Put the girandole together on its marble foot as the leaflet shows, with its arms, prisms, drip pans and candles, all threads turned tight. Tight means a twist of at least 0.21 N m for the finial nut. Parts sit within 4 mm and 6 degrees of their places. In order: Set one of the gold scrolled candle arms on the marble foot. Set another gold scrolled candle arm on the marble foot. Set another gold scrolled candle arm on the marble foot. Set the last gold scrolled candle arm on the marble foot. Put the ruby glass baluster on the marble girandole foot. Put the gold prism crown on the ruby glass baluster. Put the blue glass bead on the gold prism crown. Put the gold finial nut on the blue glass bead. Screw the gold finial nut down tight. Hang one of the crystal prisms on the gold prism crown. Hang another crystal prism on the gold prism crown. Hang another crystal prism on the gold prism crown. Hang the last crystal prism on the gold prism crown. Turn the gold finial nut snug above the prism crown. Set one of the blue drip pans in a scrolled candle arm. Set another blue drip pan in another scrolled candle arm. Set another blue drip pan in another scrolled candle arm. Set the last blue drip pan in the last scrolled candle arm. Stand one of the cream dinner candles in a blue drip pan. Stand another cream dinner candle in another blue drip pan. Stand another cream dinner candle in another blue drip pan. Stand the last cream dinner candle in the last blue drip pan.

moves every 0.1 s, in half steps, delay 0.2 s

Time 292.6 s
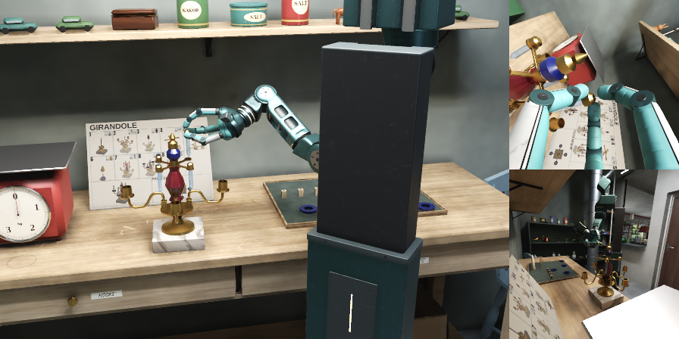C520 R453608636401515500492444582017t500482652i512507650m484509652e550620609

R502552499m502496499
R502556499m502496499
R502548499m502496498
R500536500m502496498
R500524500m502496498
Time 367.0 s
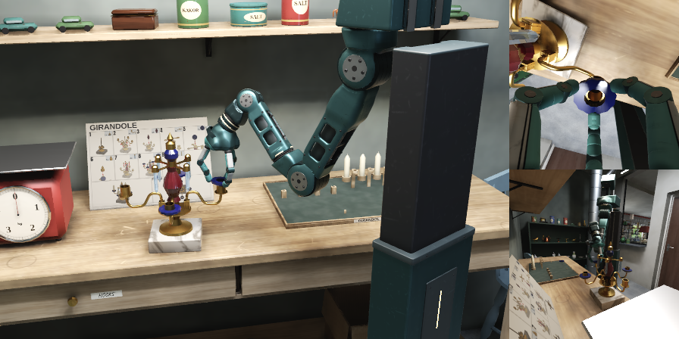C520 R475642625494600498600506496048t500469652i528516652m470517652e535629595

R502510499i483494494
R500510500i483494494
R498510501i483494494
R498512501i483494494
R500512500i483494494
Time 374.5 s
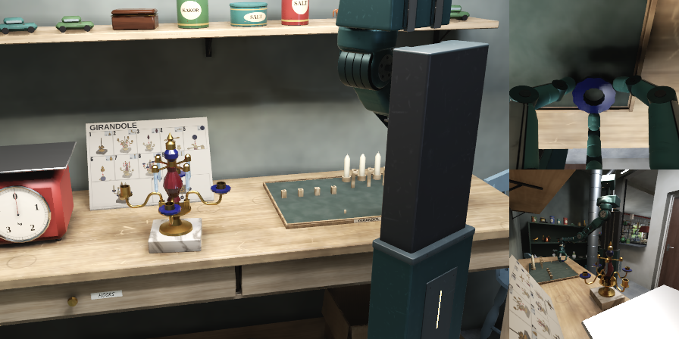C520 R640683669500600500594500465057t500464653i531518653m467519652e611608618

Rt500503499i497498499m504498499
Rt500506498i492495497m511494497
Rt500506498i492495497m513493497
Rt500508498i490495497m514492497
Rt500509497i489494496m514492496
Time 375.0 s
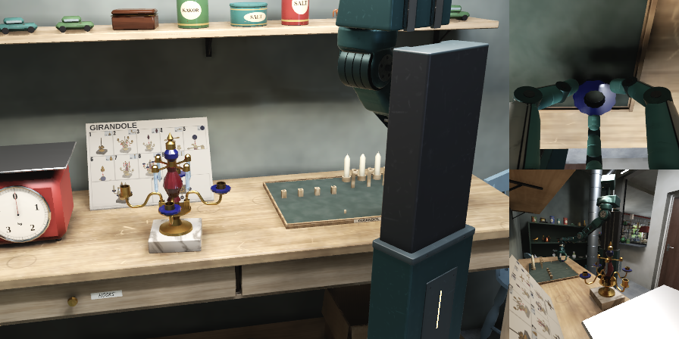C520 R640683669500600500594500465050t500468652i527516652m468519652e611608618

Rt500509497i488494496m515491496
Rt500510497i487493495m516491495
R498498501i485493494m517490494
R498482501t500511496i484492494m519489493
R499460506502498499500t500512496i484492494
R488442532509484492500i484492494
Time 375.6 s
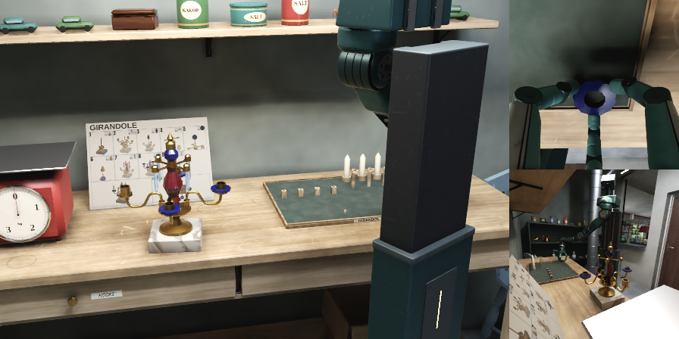C520 R640682669500600500594500465049t500469652i527515652m468518652e611608618

R473436564517466486500i484493494
R457442587524454482500i484493494
R449450600527450479500i484493494
R440458603528446481500i484493494
R432460604528446481500i484493494
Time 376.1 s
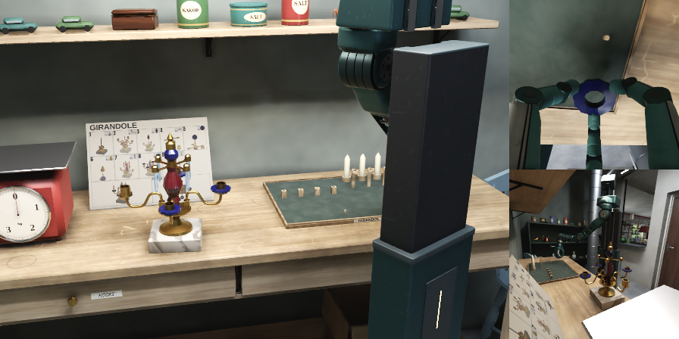C520 R634668684509598515599492490048t500469652i527515652m469518652e604609623

R422464599528446481500i483493494
R416464593529446483500i483493494
R407464587529444483500i483494494
R399464583528444484500i483494494
R393464574526444485500i483494494
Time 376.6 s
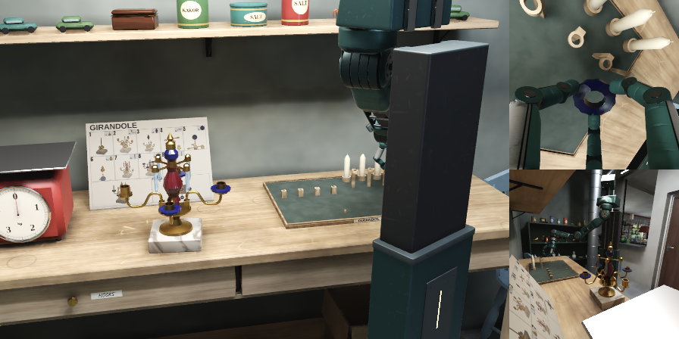C520 R615657711510589545590472534048t500469652i527515652m469518652e594605633

R389466568526444485500i483494494
R382468558526444485500i483494494
R378468551526444485500i483494494
R372470543524444486500i483495494
R372472536524444486500i483495494
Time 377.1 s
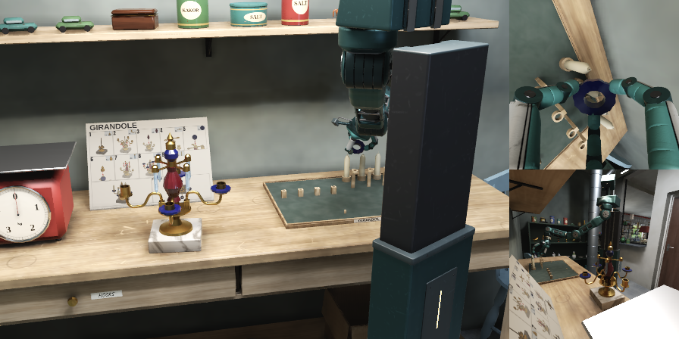C520 R588649729495576565562451561048t500469652i527515652m469518652e584602639

R371472527523444487500i483495494
R369474516523444487500i483495494
R366474508523444487500i483495494
R366476498523444487500i483495494
R366476491523444487500i483495494
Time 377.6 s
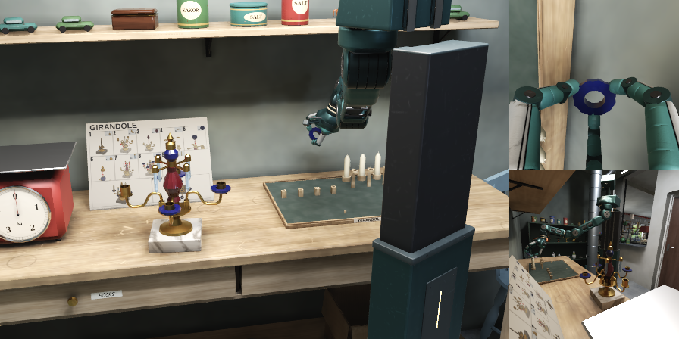C520 R553641738468563571519431570048t500469652i527515652m469518652e570599644

R365480482521442488500i483495494
R368480476521442488500i483496494
R368482469521442488500i483496494
R371484459522442485500i483496494
R374486452522442485500i483496494
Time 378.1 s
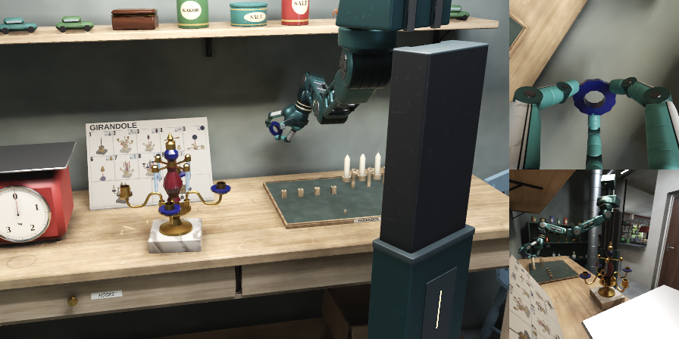C520 R516635735441555558477419553048t500469652i527515652m469518652e555595645

R377488446521442488500i483496494
R382490440521440488500t499511496i483496494
R388490433521440488500i483496494
R393490430521442488500i483496495
R399492426521442488500i483496495
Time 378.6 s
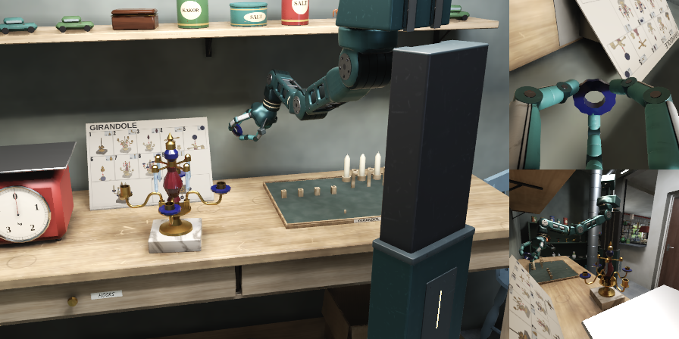C520 R482632721422555531447416516048t500469652i527515652m469518652e540591644

R404492422523440487500i483497495
R411494418523440487500i483497495m520489493
R414496416523442487500i483497494
R421496416523442487500i483497494m519489493
R427494417521442488500i483497494
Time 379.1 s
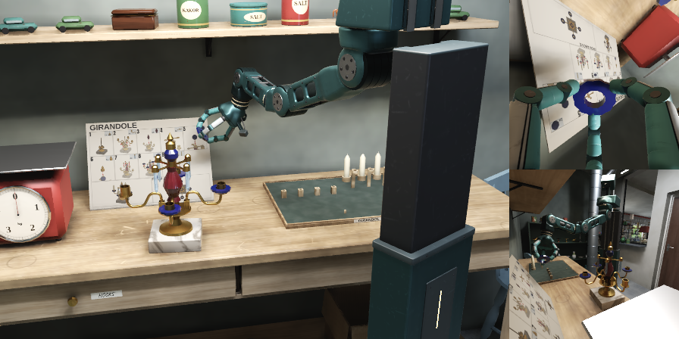C520 R456630701421561499442425468048t500469652i527515652m469518652e525587639

R433492415521442488500i483497494
R439492416523442487500i483497494
R443490415525442488500i483497494
R446488416525442488500i483497495
R448484419524442489500i483497495
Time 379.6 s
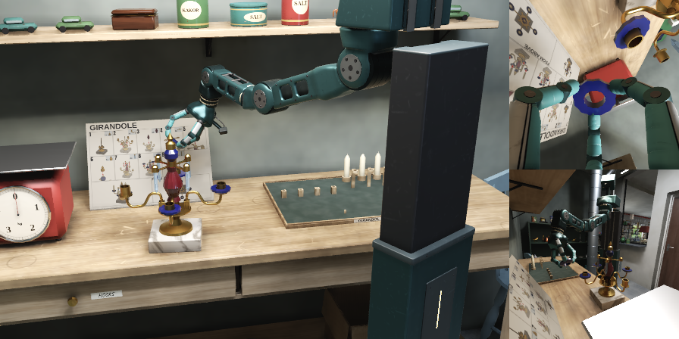C520 R436629675439574472466444425048t500469652i527515652m469518652e509582629

R450480423525444490500t499510497i483497495
R455478426527444489500t499510497i483497495
R457476425528444488500t499510497i483498495
R458472427529444490500t499510497i483498495
R461472428528444491500t499510497i483498495
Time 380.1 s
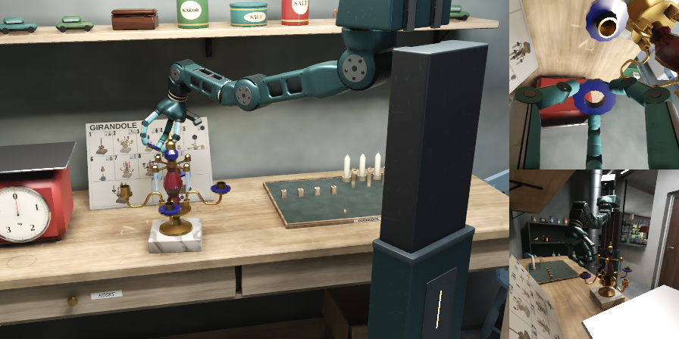C520 R424625656462586465503464407048t500469652i527516652m469518652e499577621

R464468428528444491500t499510497i483498495
R466468429529444490500t499510497i483498495
R468466428531444489500t499510497i483498495
R469466429529446490500t499510497i483498495
R471468432527450489500t499510497i483498495
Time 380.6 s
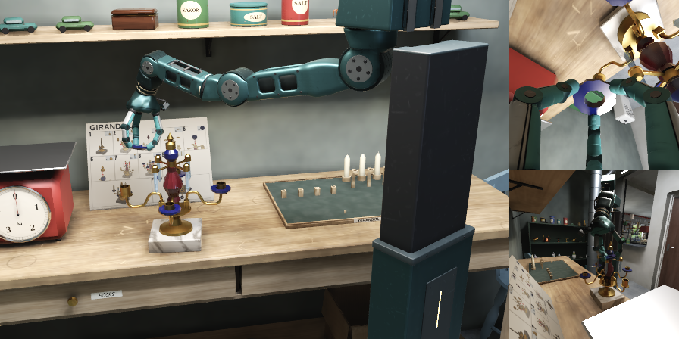C520 R415618637487596477548486414048t500469652i527516652m469518652e489571608

R475468442525456490500t499510497i483498495
R483474456520468494500t499510497i483498495
R487482470512478497500t499510497i483498495
R493492486506488498500t499510497i483498495
R498496497t499510497i483498495
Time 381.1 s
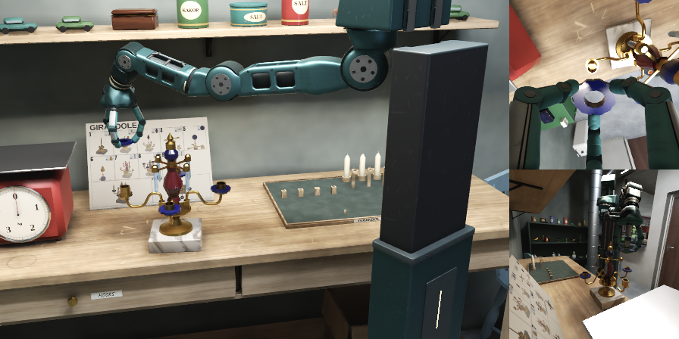C520 R408610622501600499579498439048t500469652i527516652m469518652e483565595

Rt499510497i483498495
Rt499510497i483498495
Rt499510497i483498495
R500506500t499510497i483498495e500506500
R500520500t499510497i483498495e500518500
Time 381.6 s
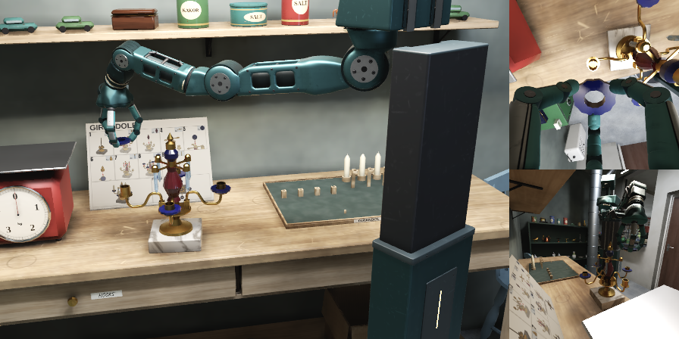C520 R407609620502600501582499443048t500469652i527516652m469518652e483564593

R500534500t499510497i483498495e500534500
R500546500t499510497i483498495e500544500
R500552500t499510497i483498495e500550500
R500550500t499510497i483498495e500548500
R503548501t499510497i483498495e500548500
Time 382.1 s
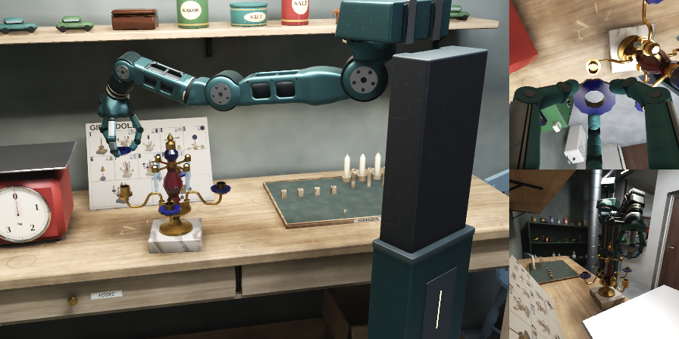C520 R407619620502600501582499443048t500469652i527516652m469518652e483573593

R503538501t499510497i483498495e499540498
R500530500t499510497i483499495e500532500
R500534500t499510497i483499495e498536501
R500544500t499510496i483498495e500542500
R500542500t499510496i483498495m520489492e500542500
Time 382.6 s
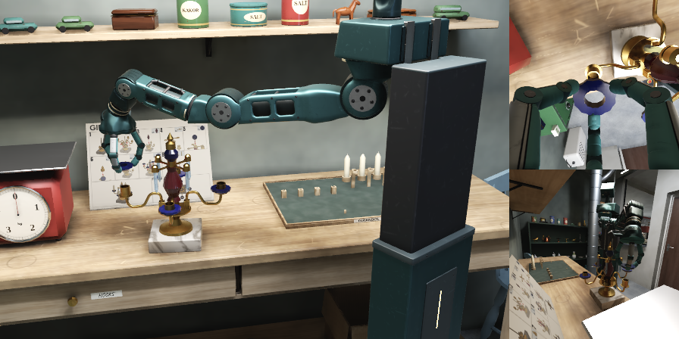C520 R407628620502600501582499443048t500469652i527516652m469518652e483582593

R500538500t499510497i483498495e500540500
R502532499t499510497i483498495m519489493e497538499
R502520499t499510497i483498495e498528501
R500508500t499510497i483498495
Rt499510497i483498495
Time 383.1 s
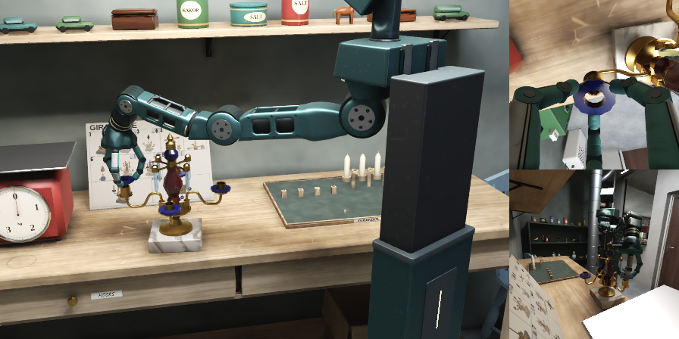C520 R407639620502600501582499443048t500469652i527516652m469518652e483593593

Rt499510497i483498495
Rt499510497i483498495
Rt499510497i483498495
R501500502499500503500t499510497i483498495
R503504505499500510500t499510497i483498495
R507508507500500517500t499510497i483498495
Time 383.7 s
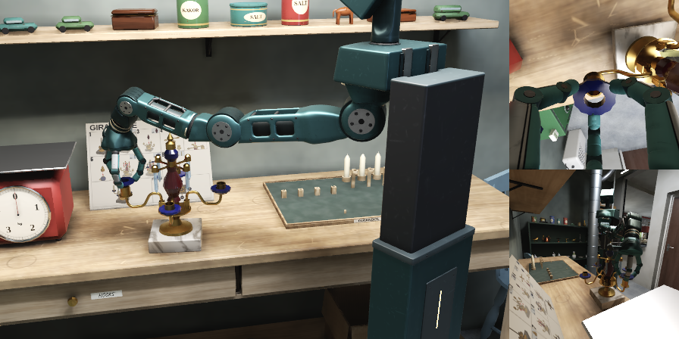C520 R407639620502600501582499443048t500469652i527516652m469518652e483595593

R509510506498500516500t499510497i483498495
R505508504498500508500t499510497i483498495
Rt499510497i483498495
R497504499t499510497i483498495
R494504499501500497500t499510497i483498495
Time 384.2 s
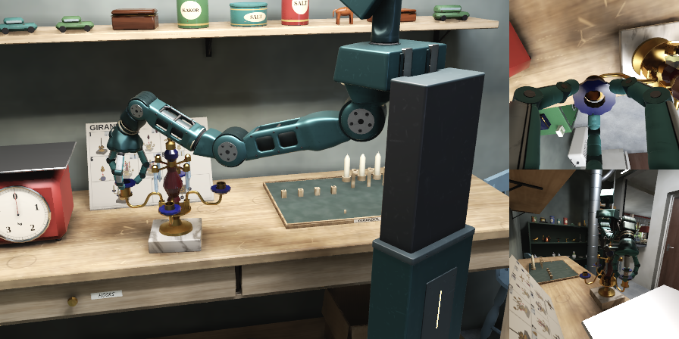C520 R408641621492600501582507443048t500469652i527516652m469518652e486608594

R494504499501500490500t499510497i483498495
R494504499502500484500t499510497i483498495
R497506499502500484500t499510497i483498495
R500508500501500487500t499510497i483498495
R502508499t499510497i483498495
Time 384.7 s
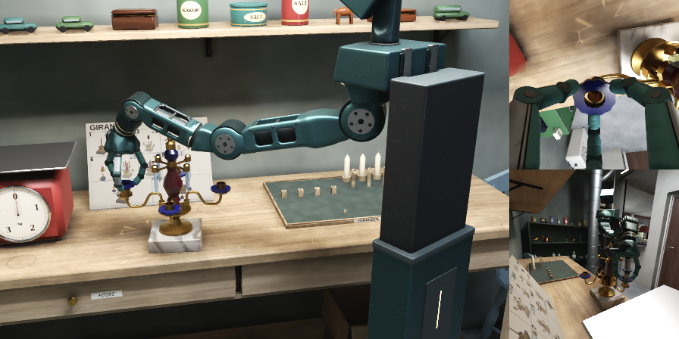C520 R407642621498600501582502443048t500469652i527516652m469518652e484601594

R502510499t499510497i483499495
R503512501t499510497i483499495
R501510502t499510497i483498495
R501512502t499510497i483498495
R503512501t499510497i483499495
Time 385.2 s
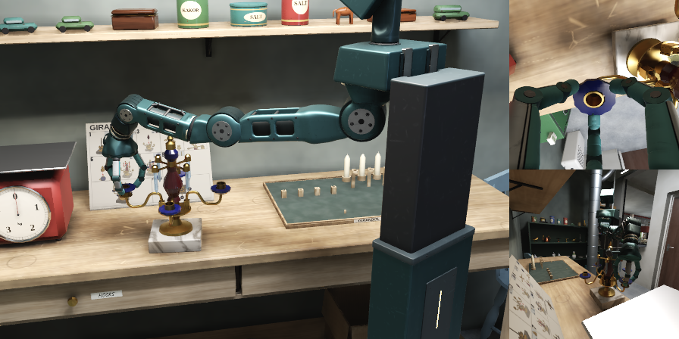C520 R407644621504600501582498443048t500469652i527516652m469518652e483594593

R502512499t499510497i483499495
R500508500t499510497i484499495
R500504500t499510497i483499495
Rt499510497i483498495
Rt499510497i483498495
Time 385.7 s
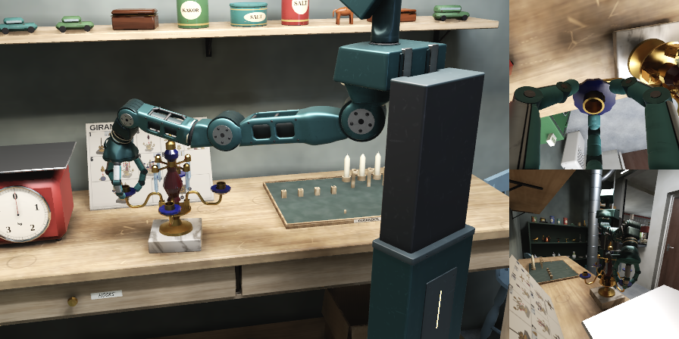C520 R407647621504600501582498443048t500469652i527516652m469518652e483596593

Rt499510497i483499495
Rt500506499i491499498m511494497
Rt500501500i499500500m501499500
Rt500499500i501500500m499500500
Rt500498500i501501500m499501500
Rt500498500i502501500m499501500
Rt500497500i502501500m498501500
Rt500492500i507504500m494504500
Rt500492500i507504500
Rt500494500m497502500
Ri503502500m501500500
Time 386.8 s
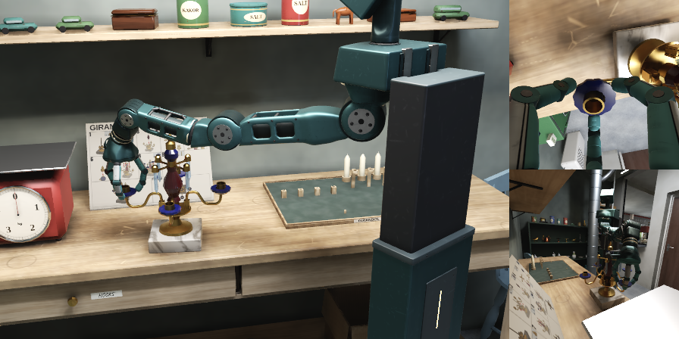C520 R407647621504600501582498443059t500463653i531518653m465520653e483596593

hold
hold
R501490502
R500468500
R498440508499500503500t500505500i496497500m504497500
R496416522500504507500t500511500i491495500m509495500
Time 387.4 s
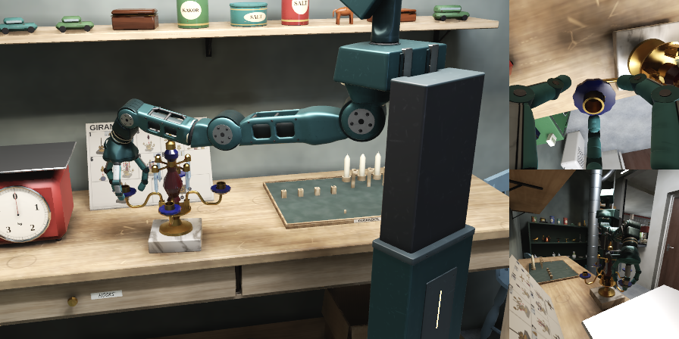C520 R407646621504600501582498443069t500457653i537521653m463522653e483595593

R500412550501512512500t500512500i489494500m511494500
R512426586500522514500t500512500i489494500m511494500
R528452614500528514500t500502499i498499499m503498499
R542474626501530512500t500507498i492496497m508495497
R551494625500532507500t500503500i497498500m504498500
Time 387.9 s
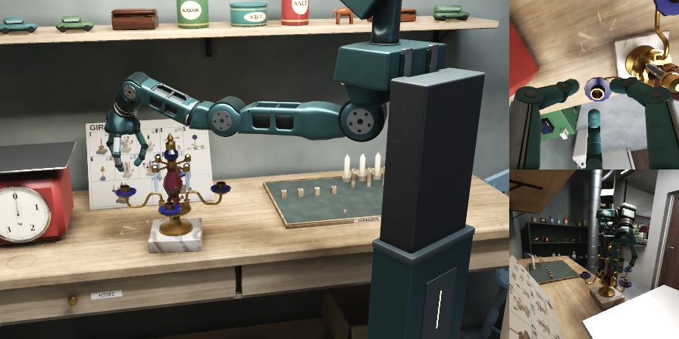C520 R408628631496600502577504437044t500471653i526515653m473516653e484588599

R557502623500532507500t500504499i495497499m504497499
R562506617500532507500t500507498i491495497m509495497
R568512616501532504500t500499500i501500500m499500500
R574514614501532504500t500502500i497498499m504498499
R578514609502530506500t500496502i504502503m496503503
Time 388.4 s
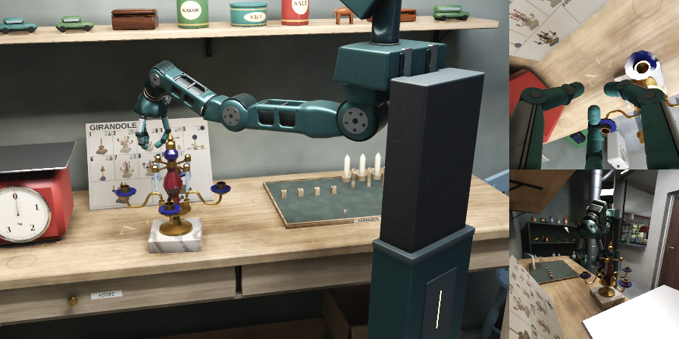C520 R421625664488599504555510417027t500477651i519511650m481511651e492590615

R582516604502530506500i503502502m497502502
R587516600502532503500t500498501
R592514597502532503500
R596514592503530505500
R599516590503530505500
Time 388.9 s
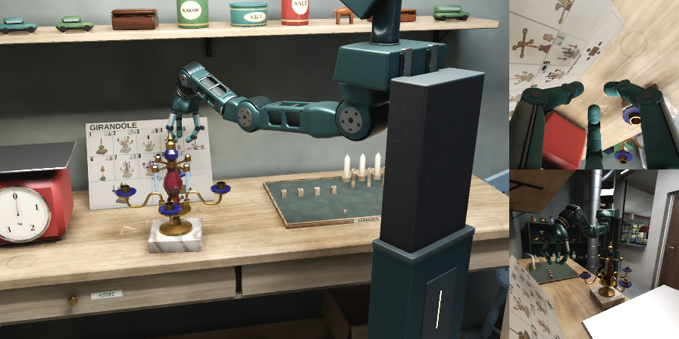C520 R445629695485599509526513404032t500475652i521512652m479512652e505596631

R603514585502530506500
R605514581502530506500
R609512576503532505500
R613510571505532504500
R615512567505530504500
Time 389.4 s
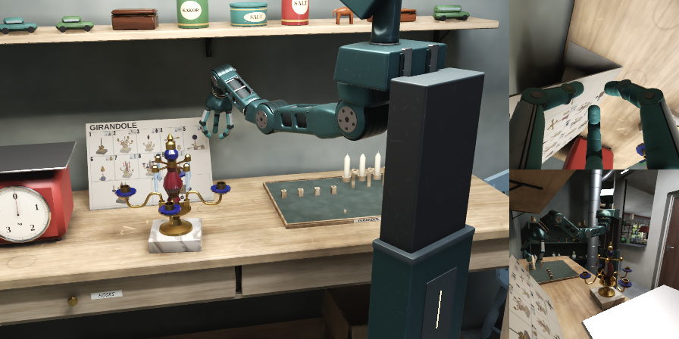C520 R469633716483598514501515401032t500475652i521512652m479512652e516600639

R617510563506530506500
R621510558506530506500
R624510551506530506500
R625510546505530504500
R627510542505530504500
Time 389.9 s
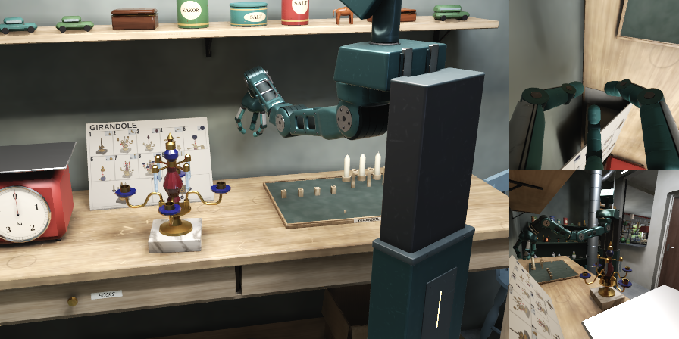C520 R500636734484596523472518406032t500475652i521512652m479512652e531605647

R628508536506530506500
R629510531506530506500
R630510525505528504500
R632508520507528503500
R633508514508530504500
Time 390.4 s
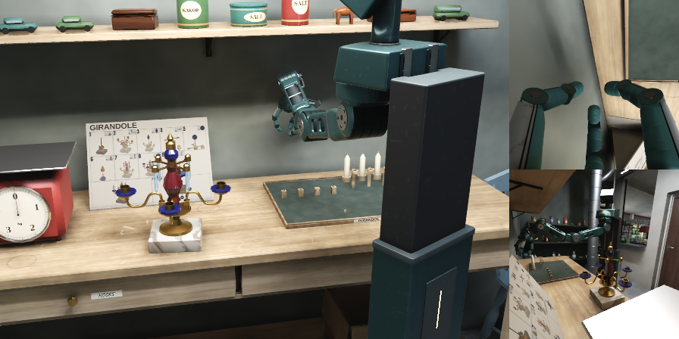C520 R534638744487594532447521418032t500475652i521512652m479512652e546610651

R634508509508530504500
R633508504508530502500
R634510499508528502500
R634510494508528502500
R632512488508528502500
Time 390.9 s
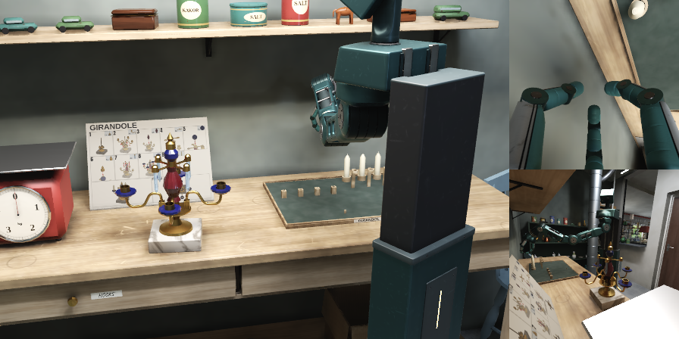C520 R573641748494591542425524438032t500475652i521512652m479512652e566616651

R631514484508530502500
R631516479508530502500
R629520476508528502500
R619528476508526502500
R602536479507522500500
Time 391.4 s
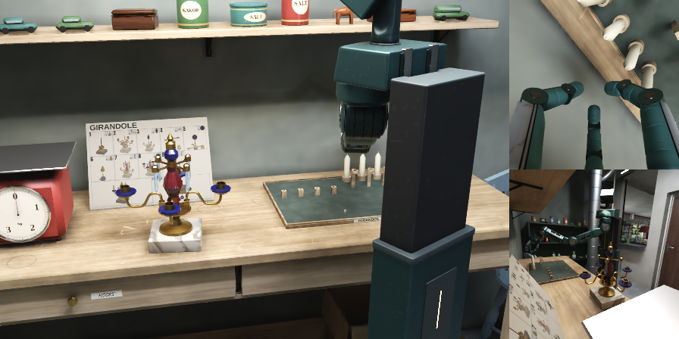C520 R605644745503588548412525460032t500475652i521512652m479512652e578619648

R575544486504516499500
R540542495502510499500
R514534503502504499500
hold
R498504501
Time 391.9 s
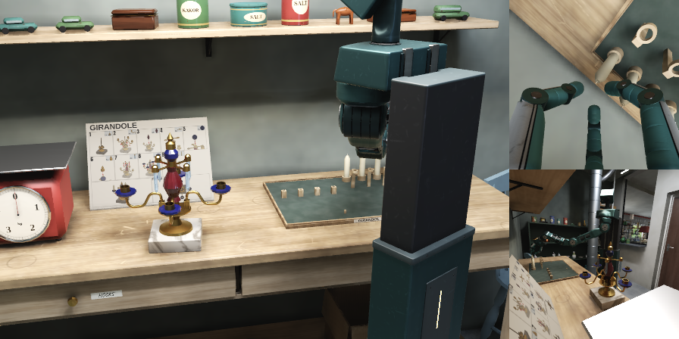C520 R629653740511585552406526477032t500475652i521512652m479512652e587622644

hold
hold
R501518502
R502536506
R501544509
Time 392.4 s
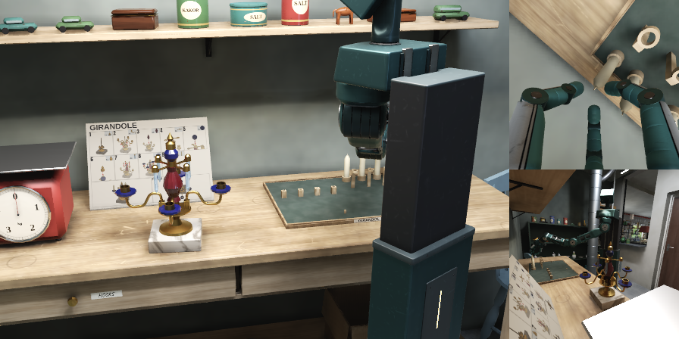C520 R629656741511585552406527477032t500475652i521512652m479512652e587622644

R501542509497500499500
R500538507
R501528504500502500500
R501516502
hold
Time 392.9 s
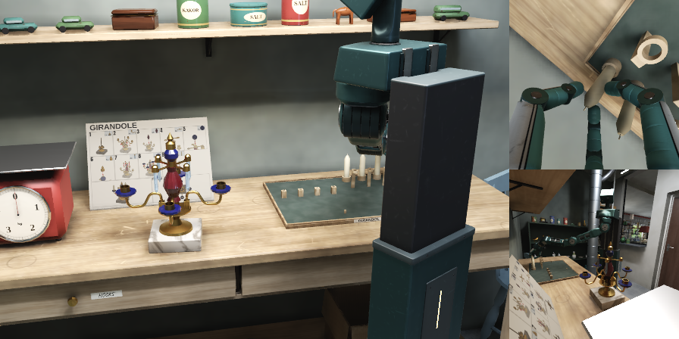C520 R629666743511585551406526477032t500475652i521512652m479512652e587619646

R500500500
Rt500503500i498499500m502499500
Rt500505500i496498500m504498500
Rt500505500
Rt500505500i496498500m504498500
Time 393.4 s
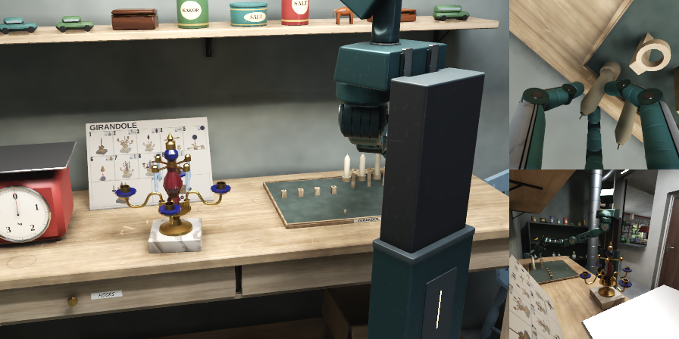C520 R630668743512585551406526478030t500477652i521512652m480512652e587618646

Rt500505500i496498500m504498500
Rt500505500i496498500m504498500
Rt500502499i497498499m503498499
Rt500506496i491495495m509495495
Rt500511494i485492491m515492491
Rt500513494i484491491m516491491
